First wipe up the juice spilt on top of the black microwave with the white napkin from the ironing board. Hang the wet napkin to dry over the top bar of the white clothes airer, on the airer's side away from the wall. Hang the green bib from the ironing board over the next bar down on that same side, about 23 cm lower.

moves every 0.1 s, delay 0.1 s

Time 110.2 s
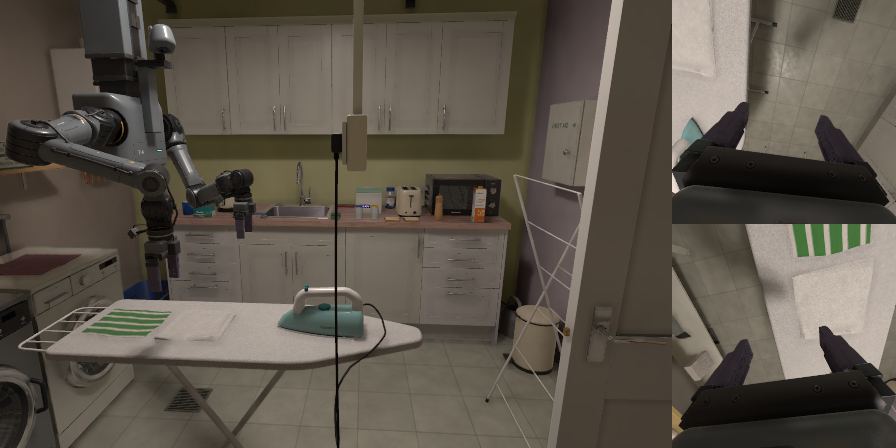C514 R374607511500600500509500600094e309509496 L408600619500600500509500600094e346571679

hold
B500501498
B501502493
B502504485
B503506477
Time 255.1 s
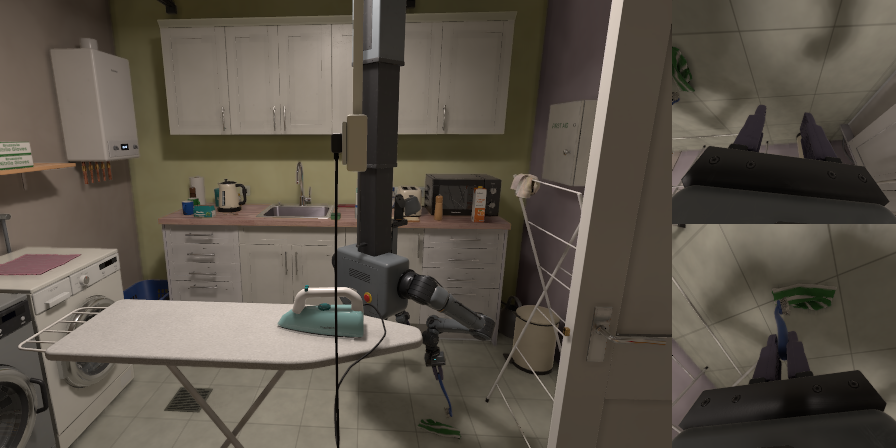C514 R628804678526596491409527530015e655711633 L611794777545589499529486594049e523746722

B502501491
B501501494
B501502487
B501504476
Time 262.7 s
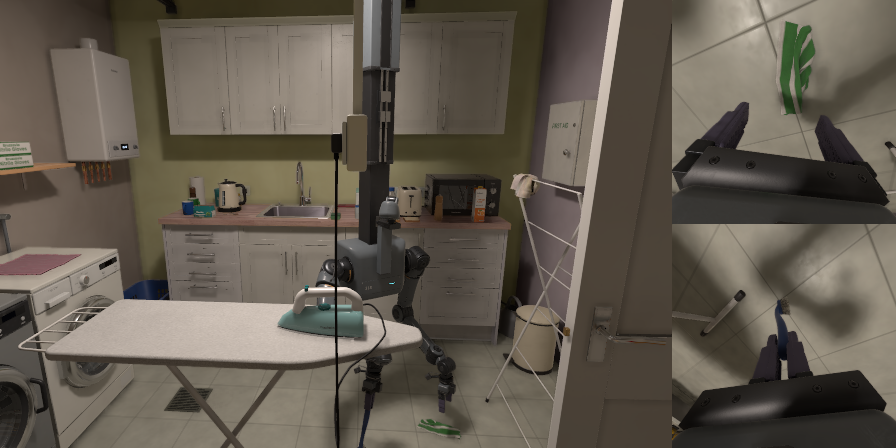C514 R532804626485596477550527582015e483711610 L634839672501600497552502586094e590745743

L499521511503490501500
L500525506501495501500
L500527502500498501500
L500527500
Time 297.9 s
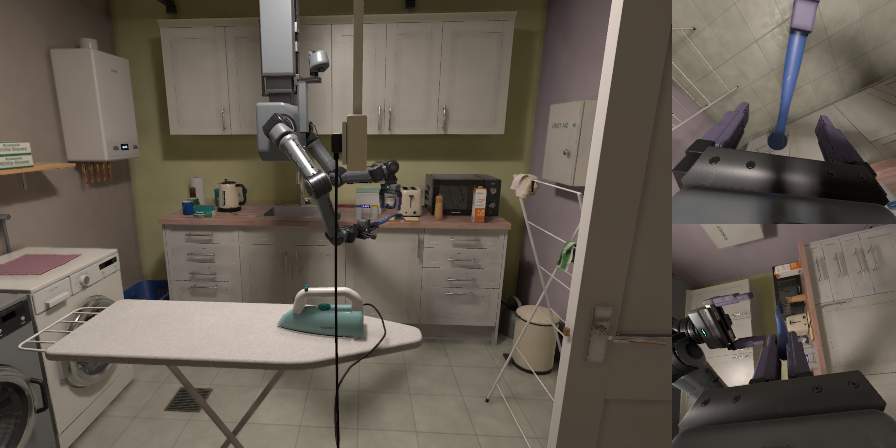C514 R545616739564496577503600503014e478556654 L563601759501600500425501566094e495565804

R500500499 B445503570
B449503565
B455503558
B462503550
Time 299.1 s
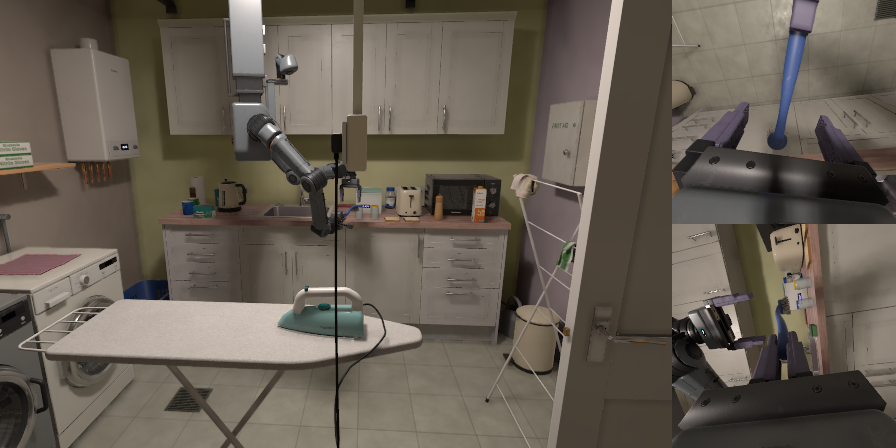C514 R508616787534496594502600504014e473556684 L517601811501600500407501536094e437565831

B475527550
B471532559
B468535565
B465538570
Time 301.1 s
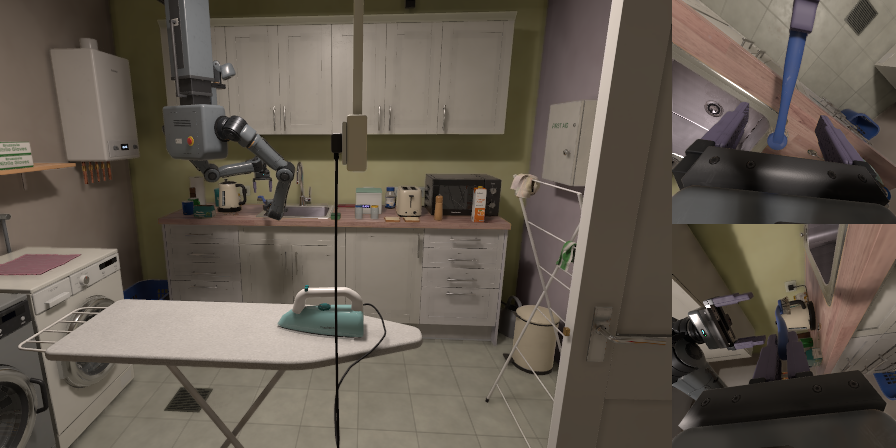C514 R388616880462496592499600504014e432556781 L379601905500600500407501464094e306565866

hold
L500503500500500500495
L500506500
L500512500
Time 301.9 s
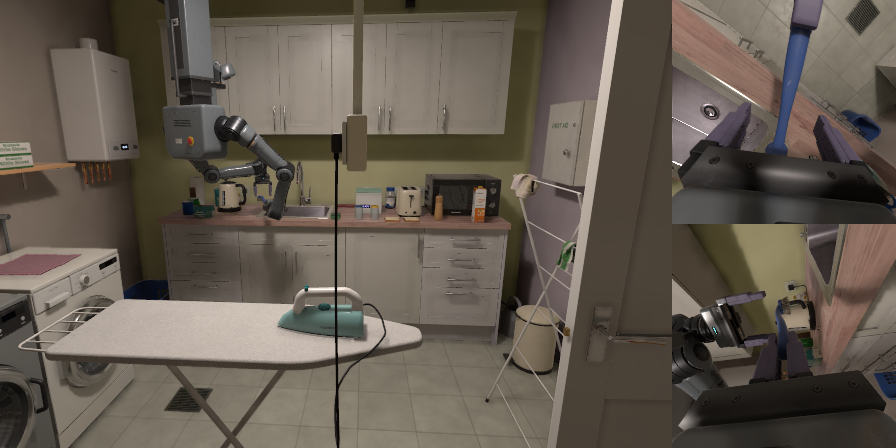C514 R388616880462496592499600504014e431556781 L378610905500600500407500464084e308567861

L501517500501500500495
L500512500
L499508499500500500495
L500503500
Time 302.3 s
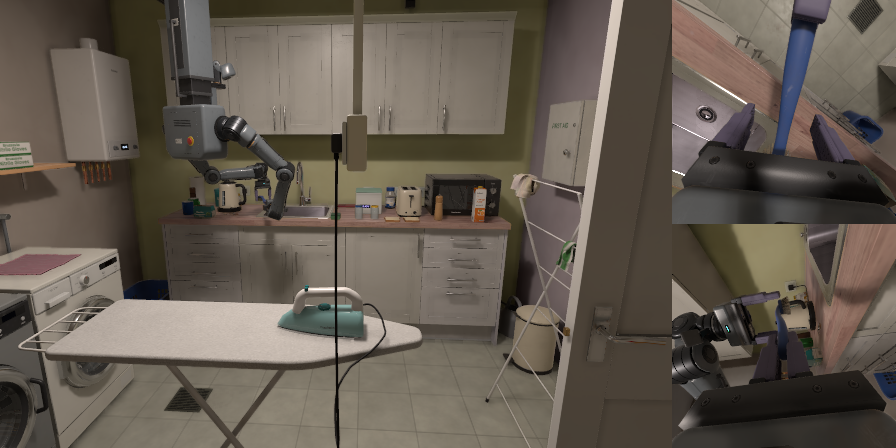C514 R388616880462496592499600504014e431556781 L378616905500600500407500464074e309567857

L501501500500500500495
hold
L500500500500500500495
hold
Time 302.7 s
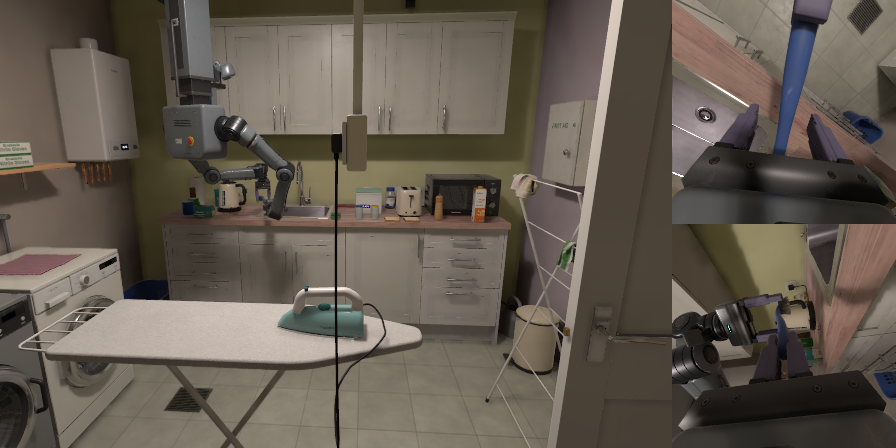C514 R388616880462496592499600504014e431556781 L379617905500600500407500464064e309567857

L500499501500500500494
hold
L500500500500500500494
hold
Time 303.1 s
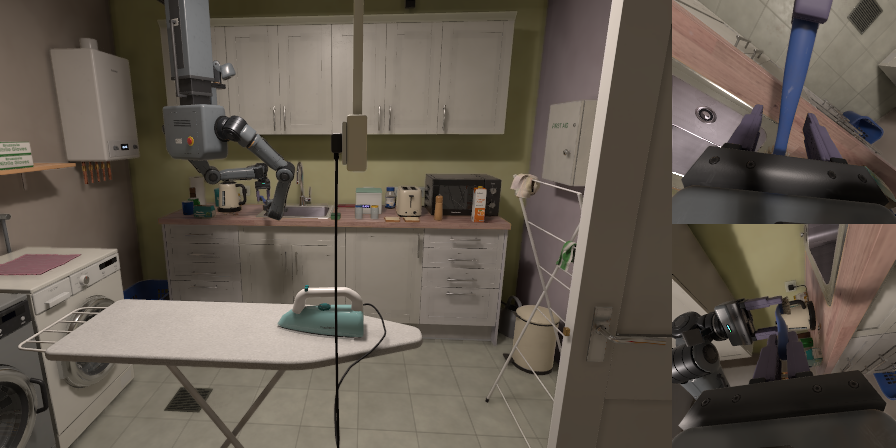C514 R388616880462496592499600504014e431556781 L379616905500600500407500464052e309567857

L500500500500500500494
hold
L500500500500500500494
hold
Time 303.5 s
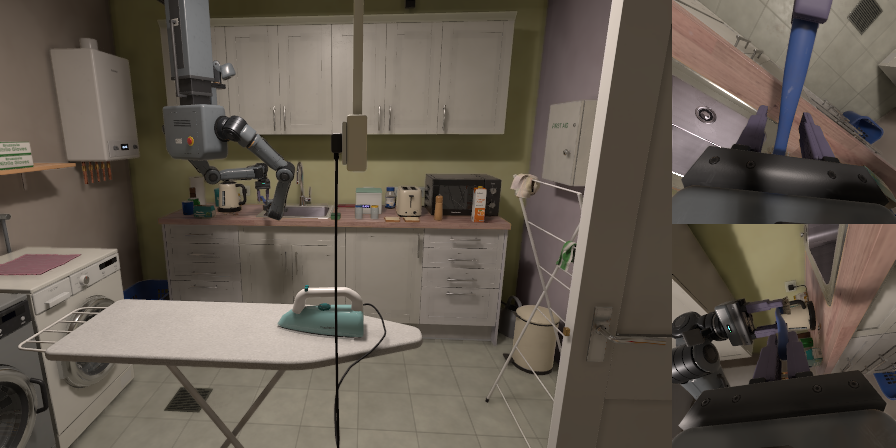C514 R388616880462496592499600504014e431556781 L379616905500600500407500464040e309567857

L500500500500500500494
hold
L500500500500500500494
hold
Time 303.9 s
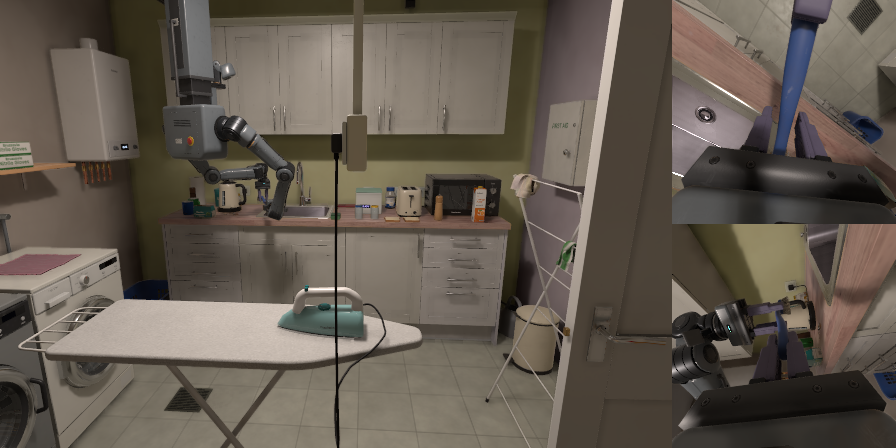C514 R388616880462496592499600504014e431556781 L379616905500600500407500464028e309567857

L500500500500500500494
hold
L500500500500500500494
hold
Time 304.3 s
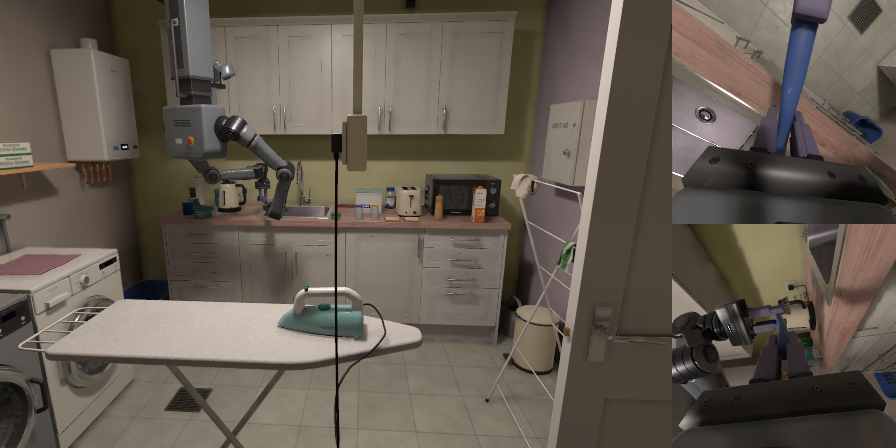C514 R388616880462496592499600504014e431556781 L379616905500600500407500464018e309567857

L500500500500500500494
hold
L500500500500500500494
hold
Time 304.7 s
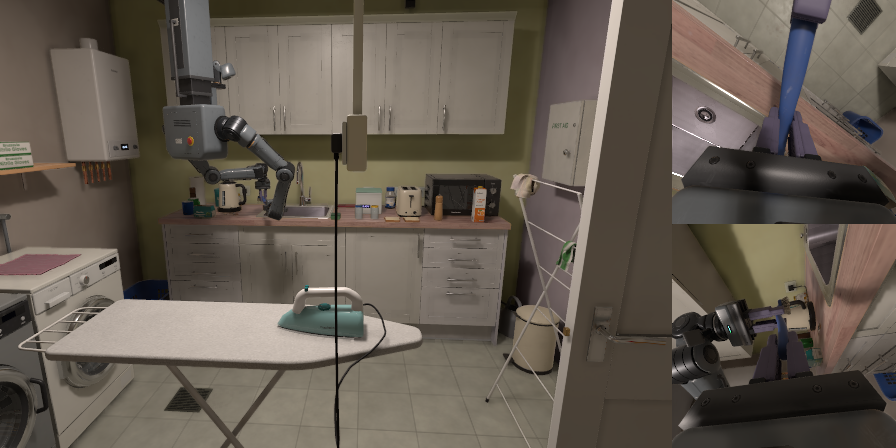C514 R388616880462496592499600504014e431556781 L378616905500600500407500464018e309567857

hold
hold
hold
hold
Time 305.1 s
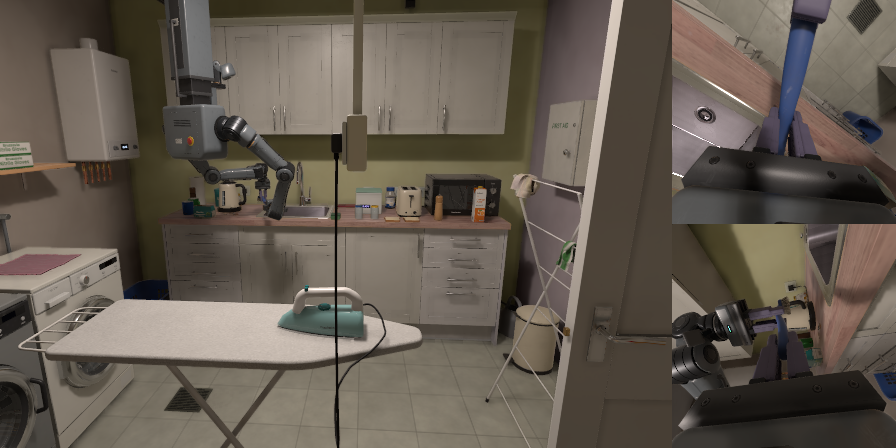C514 R388616880462496592499600504014e431556781 L378616905500600500407500464018e309567857

hold
hold
R500500500500500500536
hold
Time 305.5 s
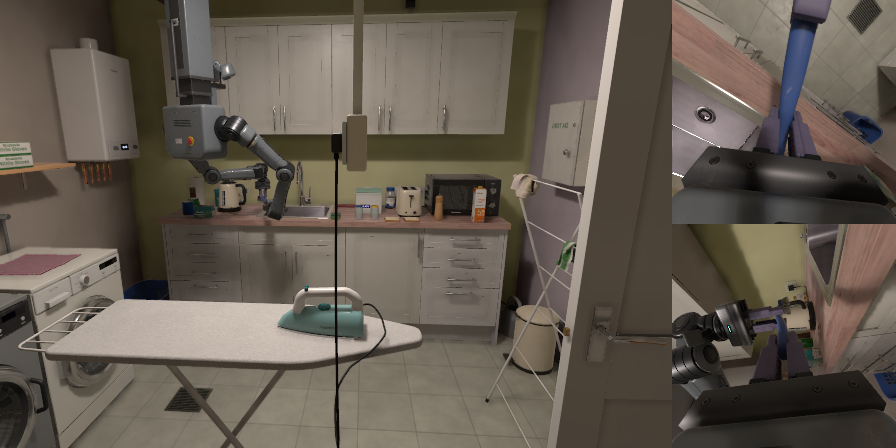C514 R388616880462496593499600504014e431556781 L378616905500600500407500464018e309567857

hold
hold
hold
hold
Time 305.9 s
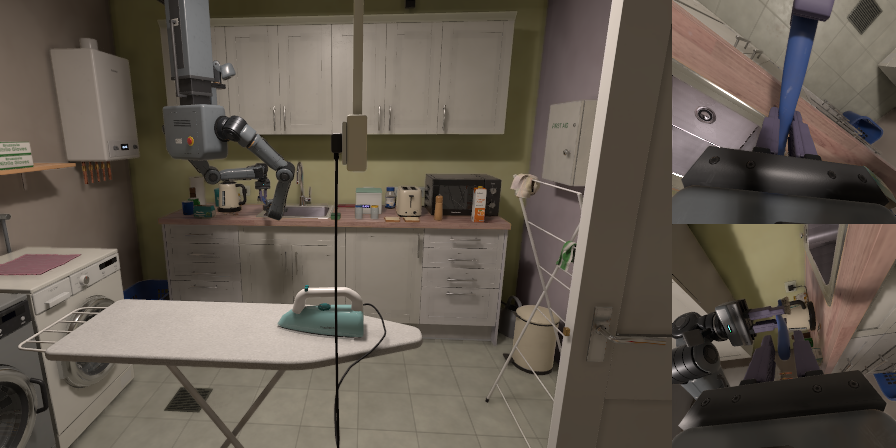C514 R388616880462496592499600504043e431556781 L378617905500600500407500464018e309567857

hold
hold
hold
hold
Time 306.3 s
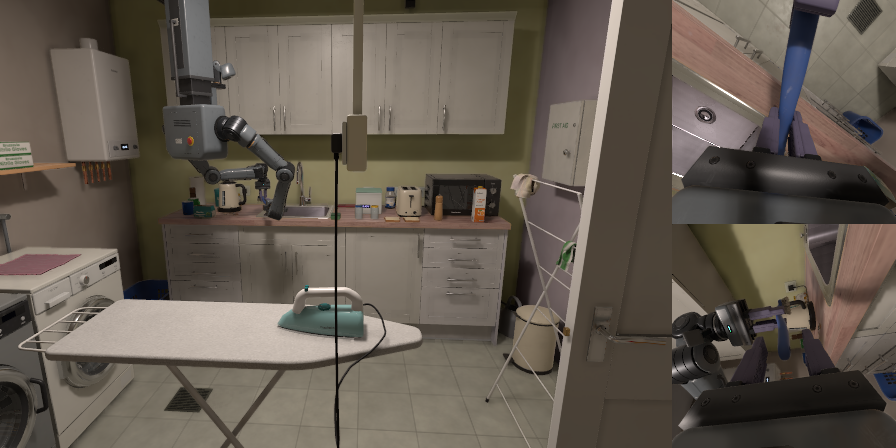C514 R388616880462496592499600504050e431556781 L378617905500600500407500464018e309567857

hold
hold
hold
hold
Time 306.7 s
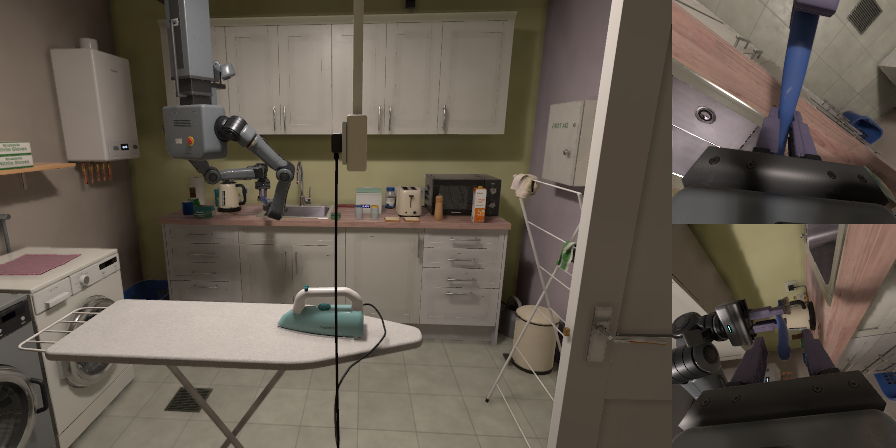C514 R388616880462496592499600504050e431556781 L378617905500600500407500464018e309567857

R502500496
R504500491
R507501484
R509501479
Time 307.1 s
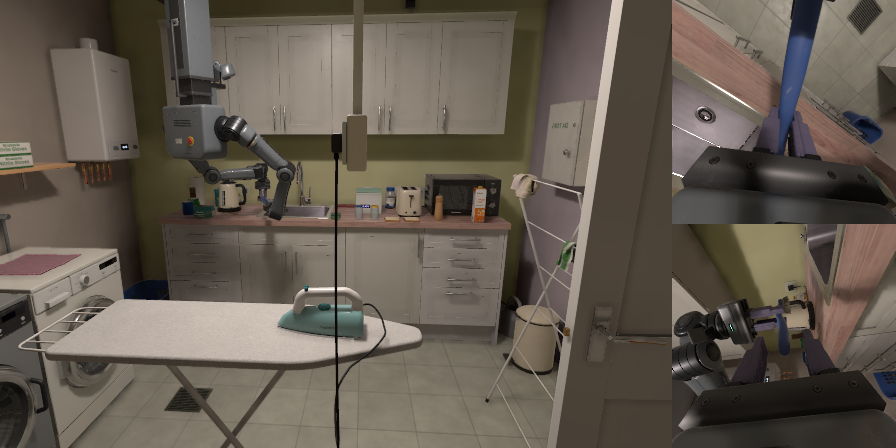C514 R389617876462496592499600504050e433555779 L378616905500600500407500464018e309567857

R511501475
R511501474e508498478
R511501475e507498478
R510501477
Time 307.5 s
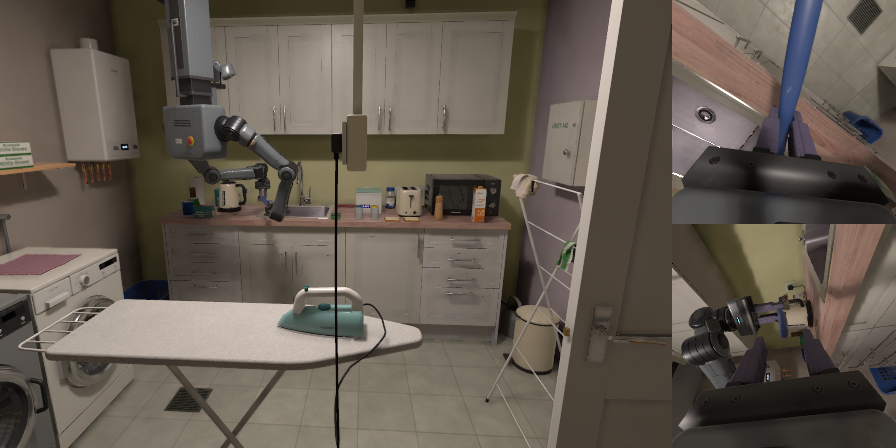C514 R394617865462496593499600504050e436554770 L378617905500600500407500464018e309567857

R508500483
R505500489
hold
R500501499
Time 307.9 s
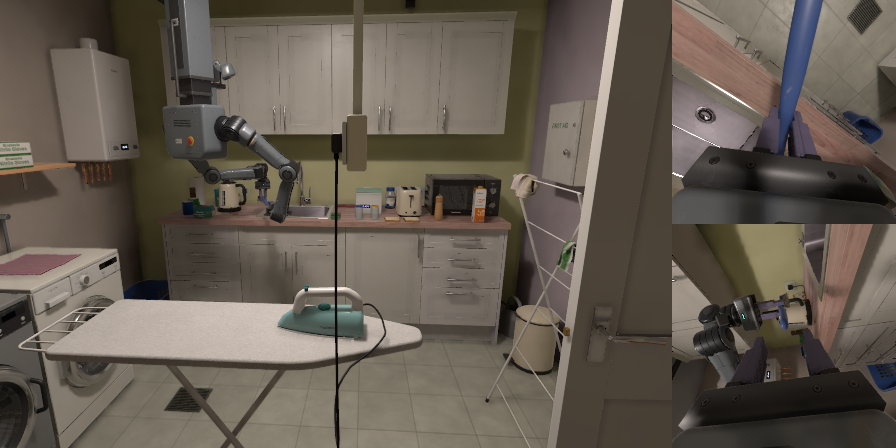C514 R396617859462496592499600504050e438553766 L378617905500600500407500464018e309567857

R500500500
hold
hold
L499500501500502500500
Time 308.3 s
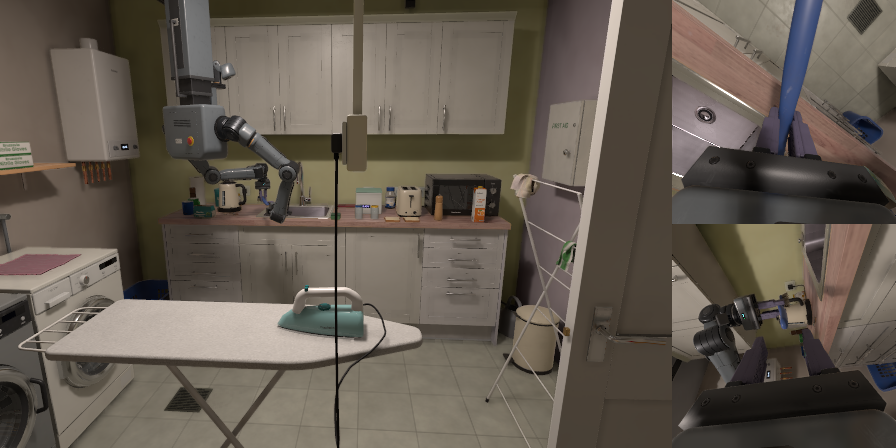C514 R396617859462496592499600504050e438553766 L378617905500600500407500464018e309567857

L498501502500506500500
L496502503500510500500
L495503503500514499500
L493504504500516499500
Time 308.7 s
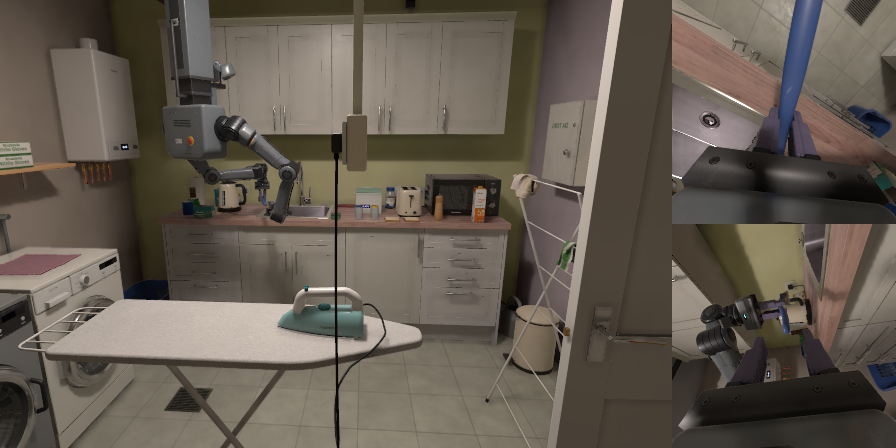C514 R396617859462496592499600504050e438553766 L377617906501600500402501478018e308569857

L492505504500517500500
L493504505501517500500
L493504504501517500500
L493504504500518500500
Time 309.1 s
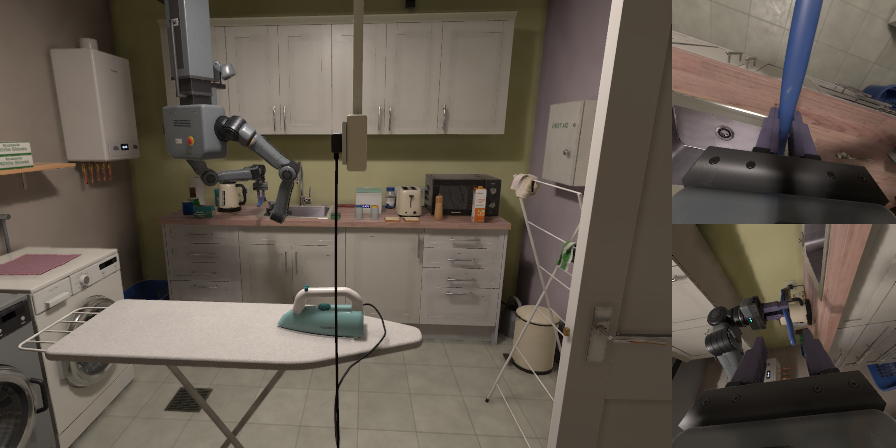C514 R396617859462496592499600504050e438553766 L374619908501600501400501504018e305571855

L493504505500517500500
L493504505500517500500
L493505504500517501500
L493504504500517500500
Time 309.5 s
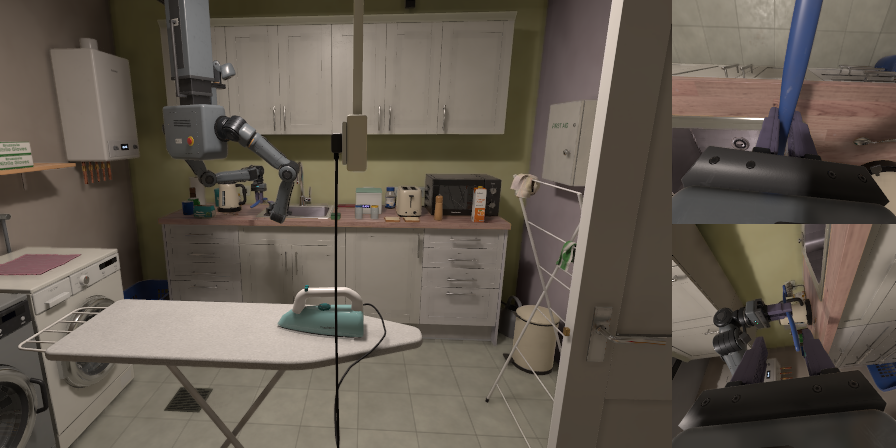C514 R396617859462496592499600504050e438553766 L371621910500600500405500531018e302572854

L493504505500518500500
L493504504500518500500
L493504504500517500500
L493504504501517500500
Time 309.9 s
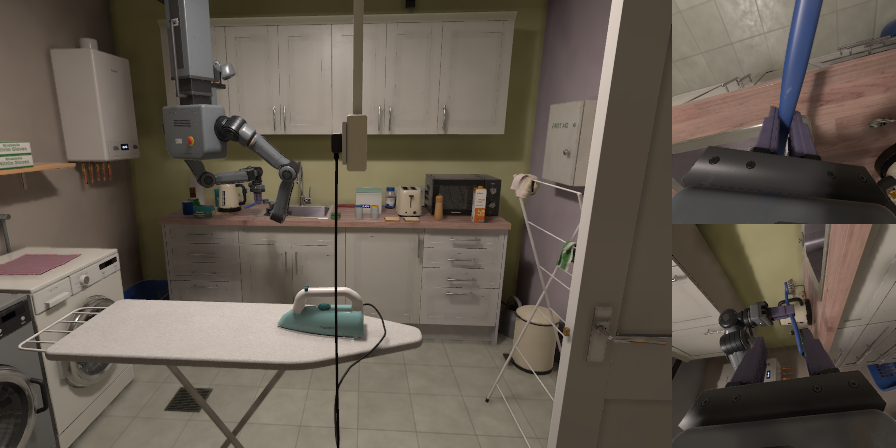C514 R396617859462496592499600504050e438553766 L368623912500600500417500556018e300573853

L493504505501517500500
L493505505500517500500
L493505504500517500500
L493504504500517500500
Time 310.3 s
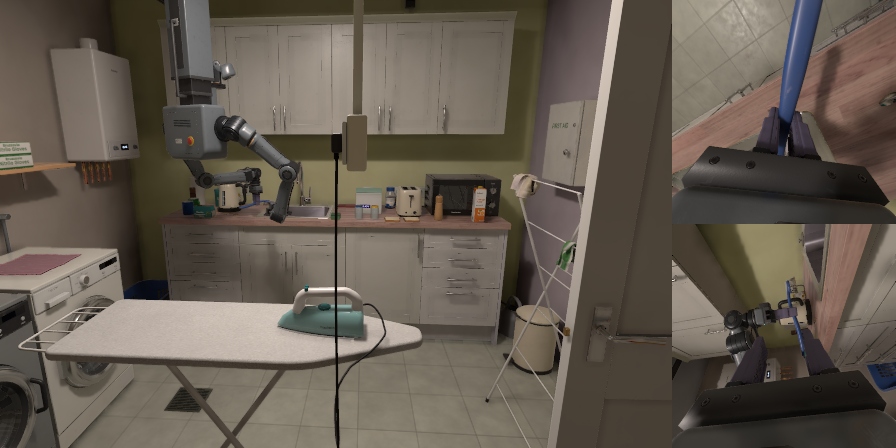C514 R396617859462496592499600504050e438553766 L364625914501600500435500576018e298574853

L492504505500517500500
L493504505500517500500
L493504504500517500500
L493504504500517500500
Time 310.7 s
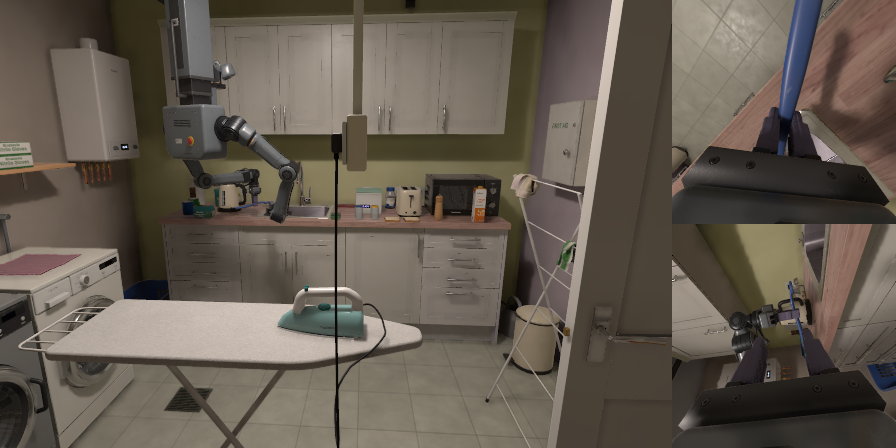C514 R396617859462496592499600504050e438553766 L361627916501600500457500590018e297575852

L493504505500517500500
L493504504500518500500
L493505504500517500500
L494509504500515500500
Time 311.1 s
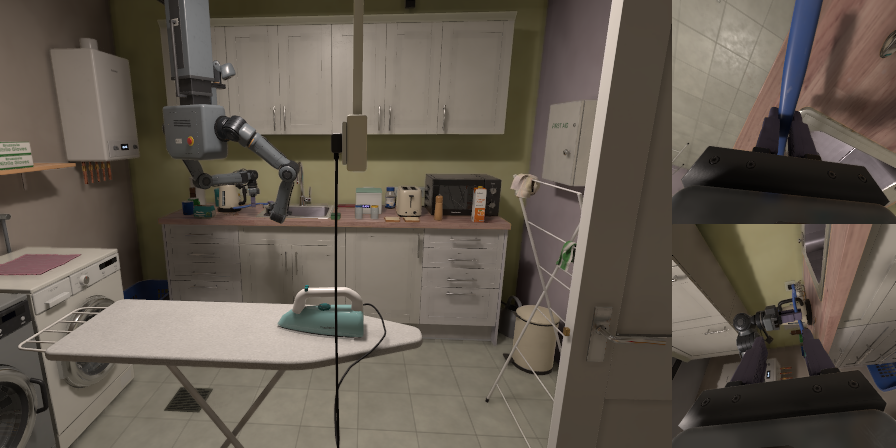C514 R396617859462496592499600504050e438553766 L358629918500600500483500599018e295575852

L495514505500513500500
L495518504501511500500
L496521504501509500500
L496523504500508500500
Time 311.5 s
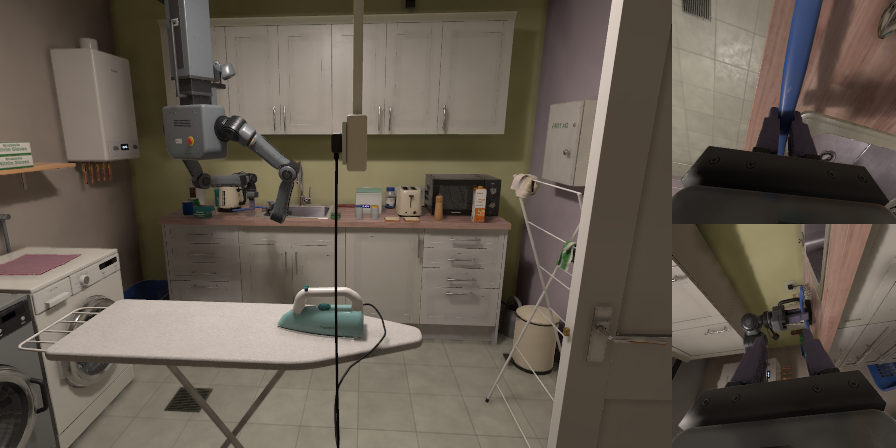C514 R396617859462496592499600504050e438553766 L356637920500600500500500600018e295575853

L497521505500507499500
L498515504500505500500
L498509502500503500500
L499504501
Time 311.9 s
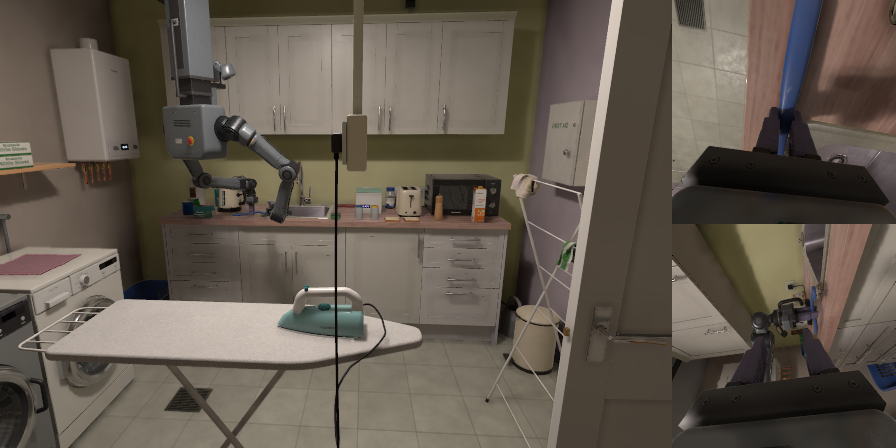C514 R396617859462496592499600504050e438553766 L355644921501600500509500600018e295575855

hold
hold
hold
hold
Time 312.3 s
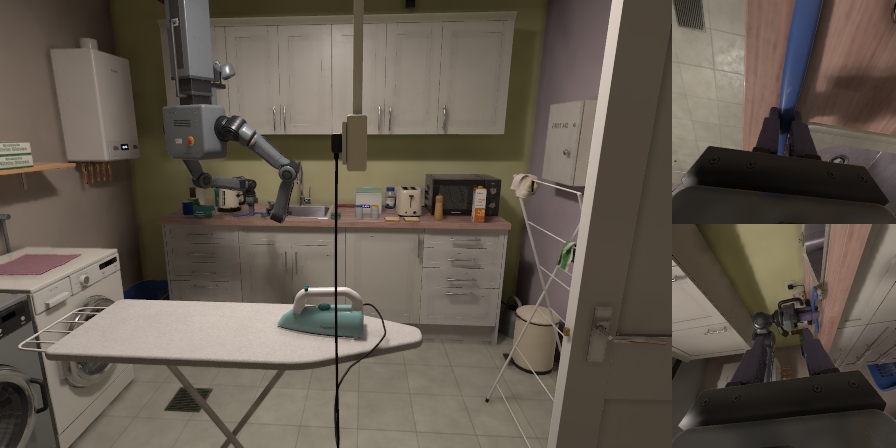C514 R396617859462496592499600504050e438553766 L355645921501600500509500600018e295575855

hold
L500502500
L500504500
L500505500
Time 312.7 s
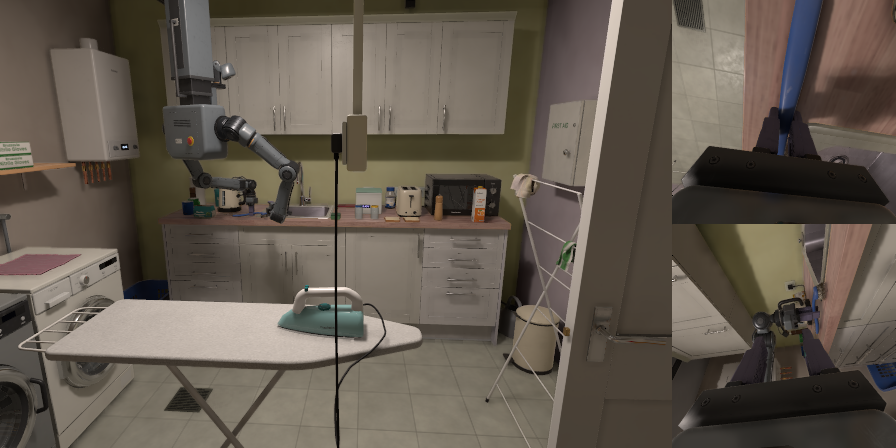C514 R396617859462496592499600504050e438553766 L355646921501600500509500600018e295575855

L500505500500501501500
L500504499
L500503499
L500500499500500500500
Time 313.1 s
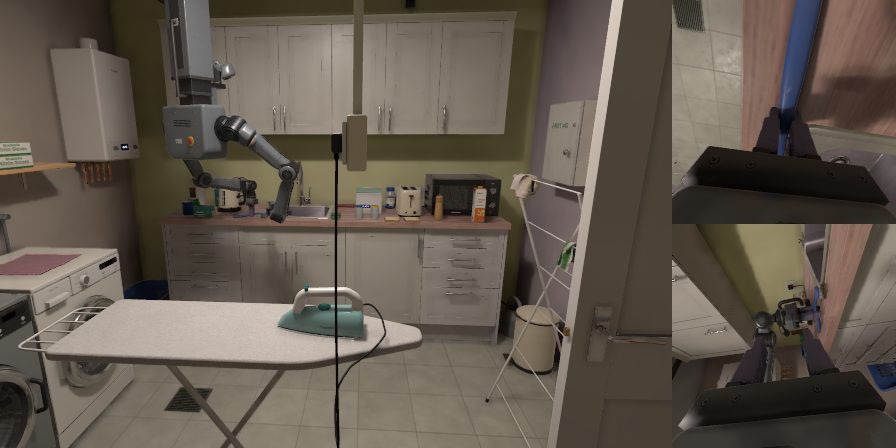C514 R396617860462496592499600504050e438553766 L355647921500600500510500600018e295574856

hold
hold
hold
hold
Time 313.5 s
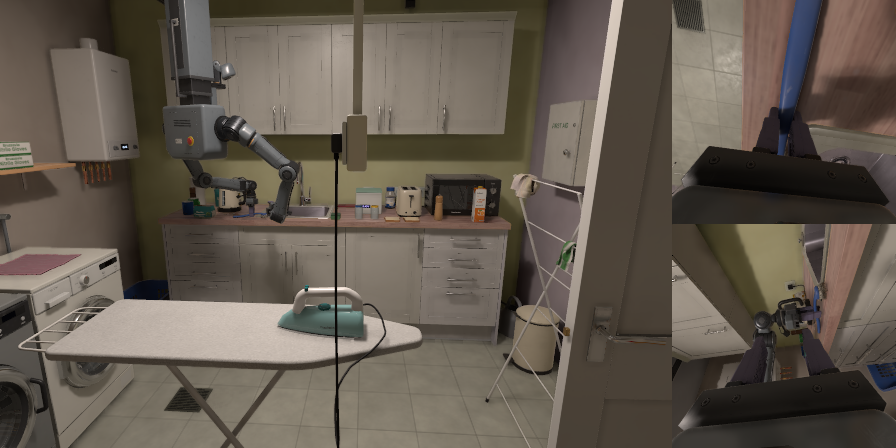C514 R396617859462496592499600504050e438553766 L355647921500600500510500600018e295574855

hold
L500500500500500500532
hold
hold
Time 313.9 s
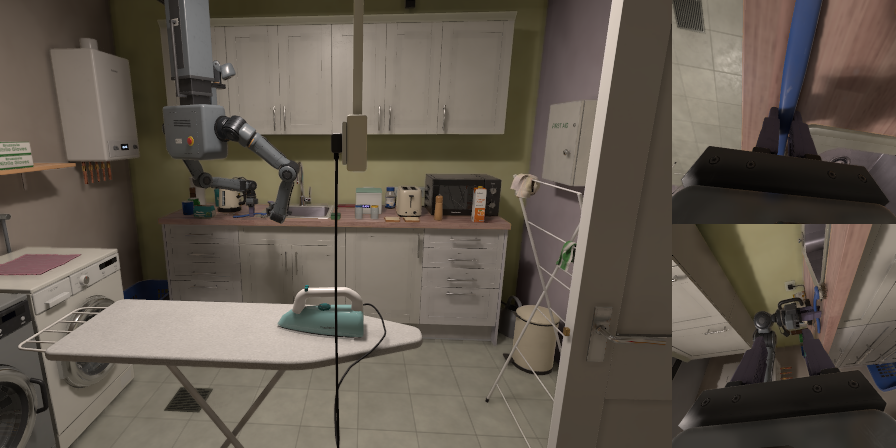C514 R396617859462496592499600504050e438553766 L355647921500600500510500600018e295574855

hold
hold
hold
hold
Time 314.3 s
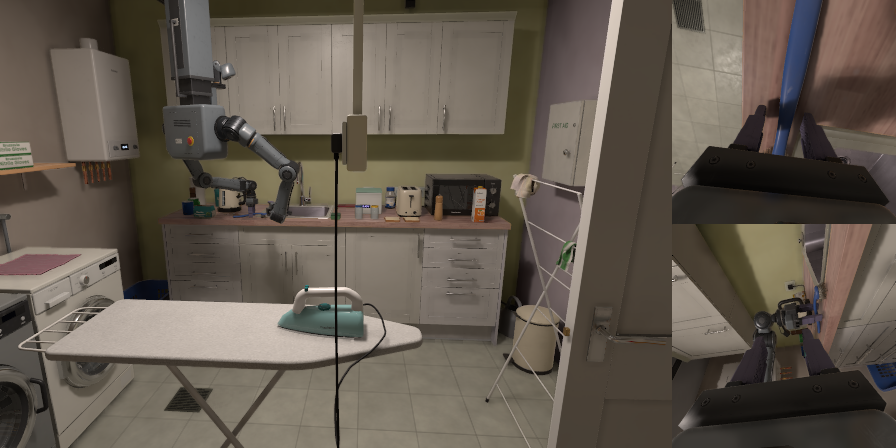C514 R396617859462496592499600504050e438553766 L355647921500600500510500600050e295574855

hold
hold
hold
hold
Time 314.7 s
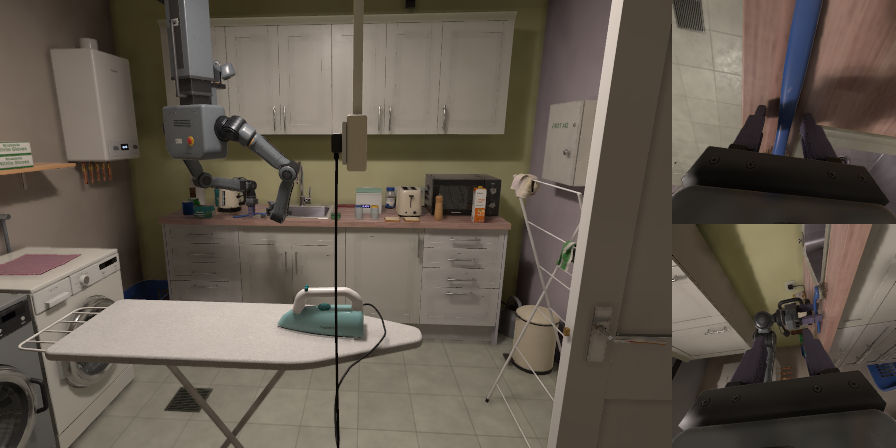C514 R396617859462496592499600504050e438553766 L355647921500600500510500600050e295574855

hold
hold
hold
L500496500
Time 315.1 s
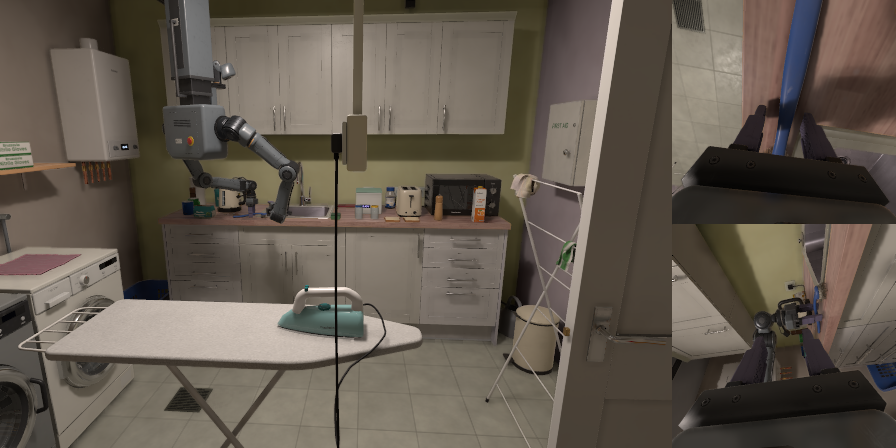C514 R396617859462496592499600504050e438553766 L355647921500600500510500600050e295574855

L500492500
L500486500
L501479499
L500475496
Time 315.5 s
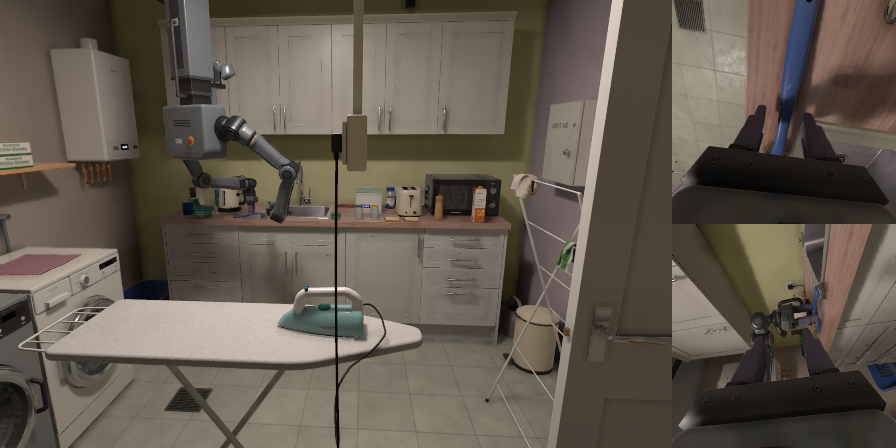C514 R396617859462496592499600504050e438553766 L355640921500600500510500600050e294575854

L499475492
L499475485
L499475478
L498477475
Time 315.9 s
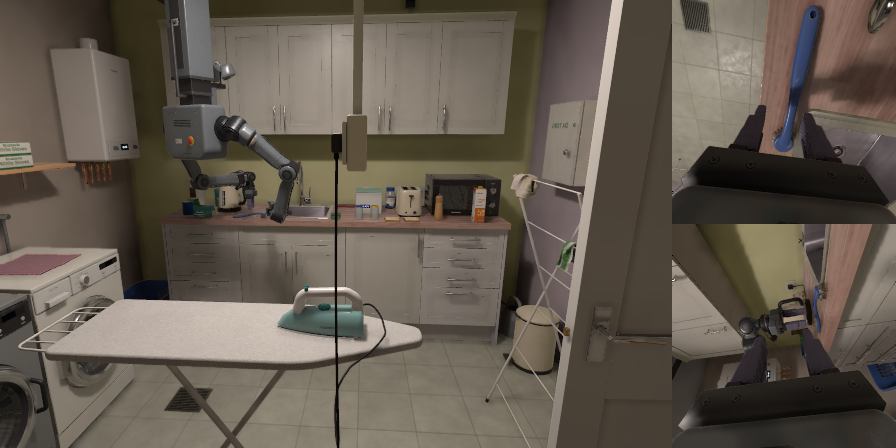C514 R396617859462496592499600504050e438553766 L354629915500600501510499600050e292577849

L498480476
L499485482
L500491488
L500496495
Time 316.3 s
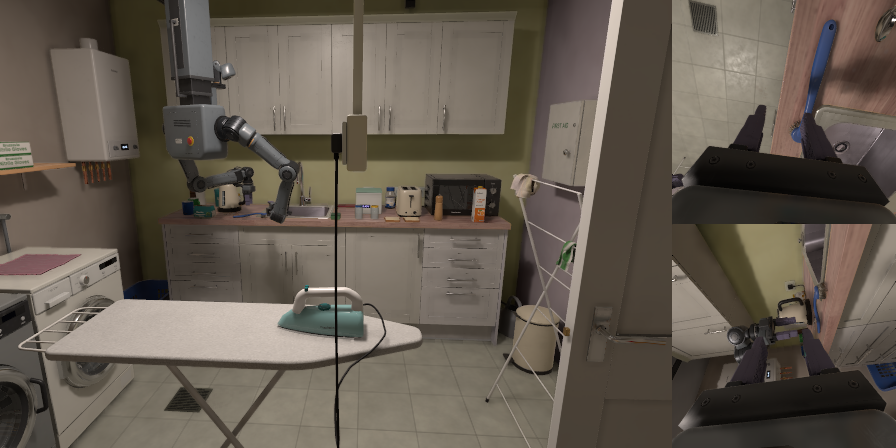C514 R396617859462496592499600504050e438553766 L354622906500600500510500600050e290579843

L500499499
hold
hold
hold
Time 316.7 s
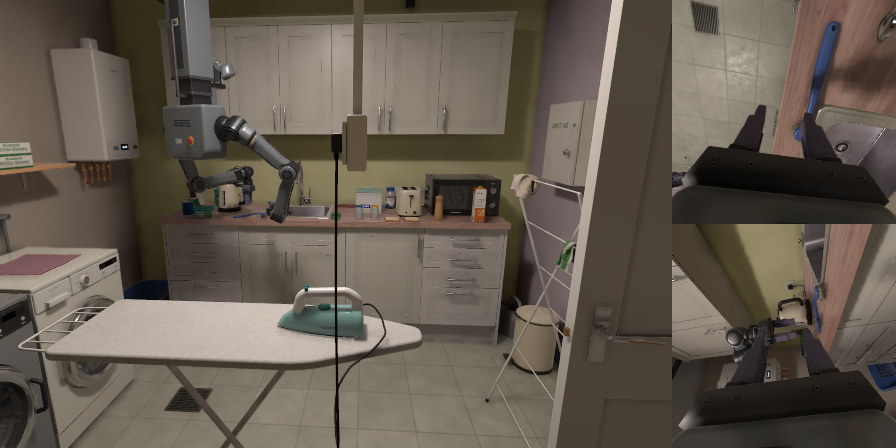C514 R396617859462496592499600504050e438553766 L354622906500600500510500600050e290579843

hold
hold
hold
hold
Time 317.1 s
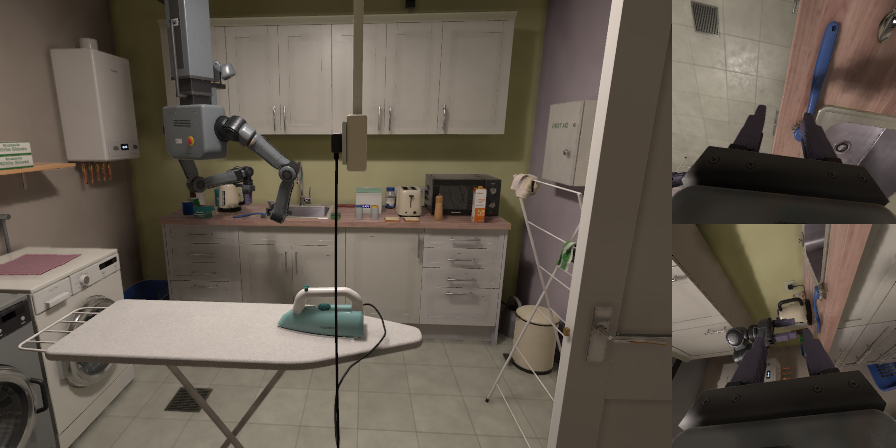C514 R396617859462496592499600504050e438553766 L354622906500600500510500600050e290579843

hold
hold
hold
hold
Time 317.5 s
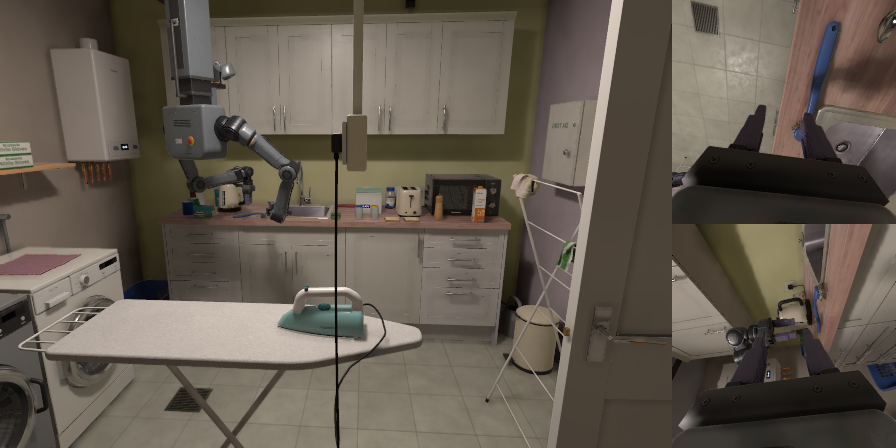C514 R396617859462496592499600504050e438553766 L354622906500600500510500600050e290579843

hold
hold
hold
hold
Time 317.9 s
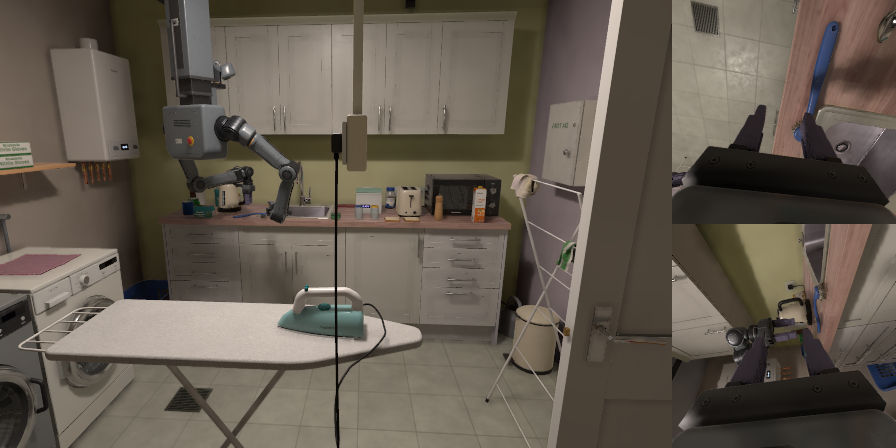C514 R396617859462496592499600504050e438553766 L354622906500600500510500600050e290579843

done
